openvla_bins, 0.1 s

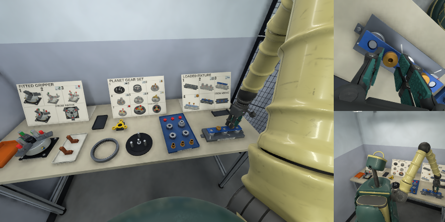R 421 82 774, 0 77 64, -89 29 -35, 33. Head -24 40. Camera 652, 0 -77 -64

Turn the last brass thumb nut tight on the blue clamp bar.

125 127 131 128 128 128 75 128 128
